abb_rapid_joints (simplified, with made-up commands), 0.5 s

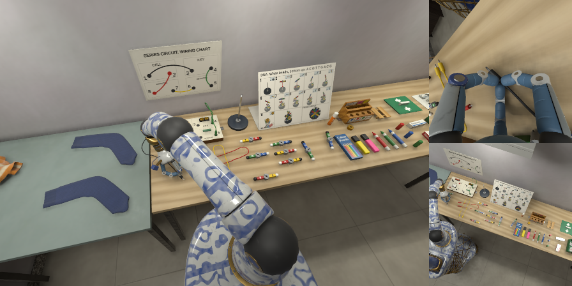R joints -28 74 -3 60 1 80 -4, 467 190 6, -49 -28 -82, 71 41 -57, 6, tips 0 -12 131, 9 5 133, -10 5 132. Torso joints 577. Base. Head -14 53. Camera 12 133 813, 58 -15 -80, -24 -97 0
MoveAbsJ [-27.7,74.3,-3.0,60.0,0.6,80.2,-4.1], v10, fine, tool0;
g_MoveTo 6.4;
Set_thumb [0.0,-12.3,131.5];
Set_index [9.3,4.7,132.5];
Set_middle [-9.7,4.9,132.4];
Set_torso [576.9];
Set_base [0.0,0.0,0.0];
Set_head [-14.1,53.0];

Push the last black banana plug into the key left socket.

MoveAbsJ [-27.7,70.5,-2.9,62.6,0.5,81.5,-4.2], v60, fine, tool0;
g_MoveTo 1.6;
Set_thumb [0.0,-11.0,131.4];
Set_index [6.8,4.3,130.7];
Set_middle [-7.4,4.6,130.6];
Set_base [0.0,0.1,0.0];
Set_head [-14.1,52.8];
